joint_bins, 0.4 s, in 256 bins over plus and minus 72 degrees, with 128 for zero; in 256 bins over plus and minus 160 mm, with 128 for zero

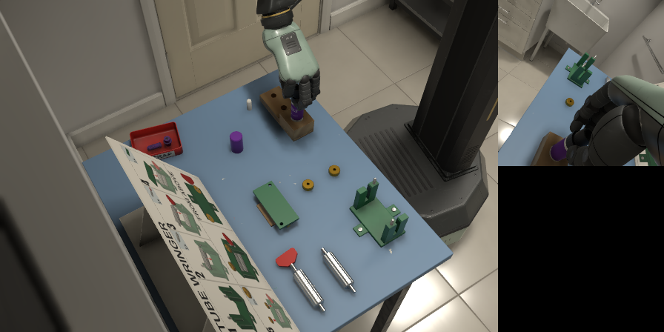R joints -3 16 92 38 -103 -79, 540 151 123, 1 0 -100, -5 100 0, 19, tips 19 36 148, 31 72 149, 7 74 150, -13 52 67. Torso joints 832. Base. Camera 900 868 1036, -17 -53 -83, -93 37 -4

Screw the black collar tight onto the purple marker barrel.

127 134 119 128 119 112 9 128 128 128 128 128 128 128 128 128 128 128 128 128 128 128 128
